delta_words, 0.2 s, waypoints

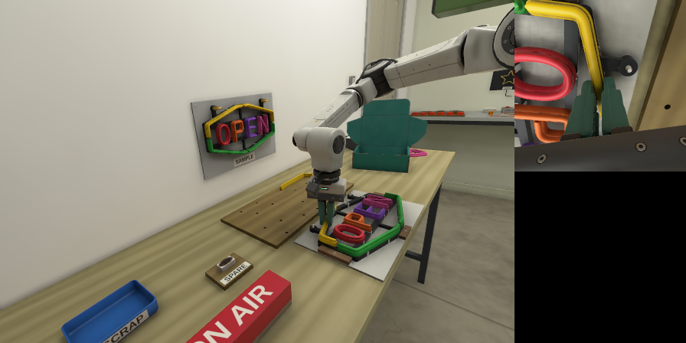R 163 369 591, 0 100 0, -89 0 45, 11. Base. Camera 396, -3 33 94, 100 9 0

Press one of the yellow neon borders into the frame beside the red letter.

R down 8 tipaway 0 close 11
